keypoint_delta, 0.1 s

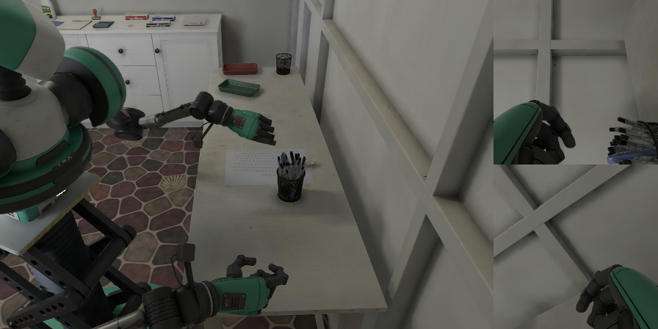R 26 573 462, 34 34 88, 93 1 -36, 13, tips 17 27 106, 17 67 108, 6 44 74, -10 40 66, -22 39 60. L 62 570 897, 75 59 31, -53 24 82, 13, tips 17 -27 107, 18 -66 107, 6 -43 74, -10 -40 67, -21 -39 60. Camera 1522, -1 59 81, 100 1 0

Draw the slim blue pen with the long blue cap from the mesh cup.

R506506499494496503502496501t500499500i499500500m500500500r500500499l500500500 L512510479496486524496497522t501500499i500500500m500500500r500500500l500500500
